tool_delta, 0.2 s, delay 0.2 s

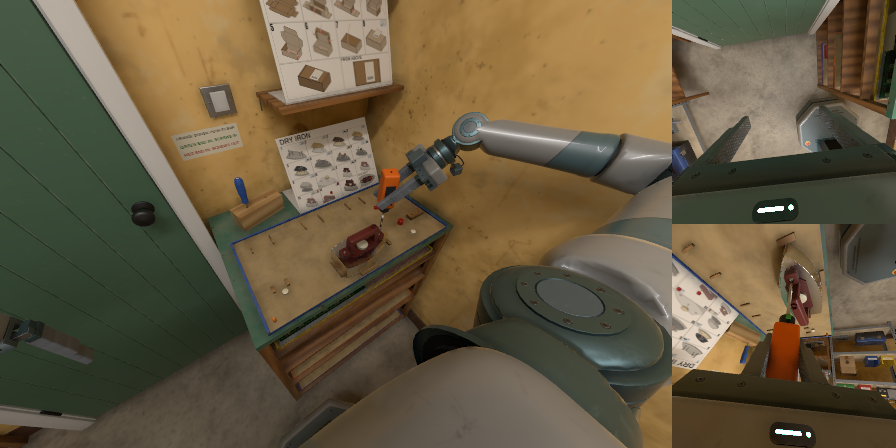R 126 392 500, -71 71 -5, 7 0 -100, 42. L -534 478 90, 0 100 0, 83 0 56, 128. Base. Head -34 44. Camera 621, 0 70 71, 100 0 0

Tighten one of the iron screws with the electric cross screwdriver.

R509499509501500499490 L500500500500500500500 B500500500
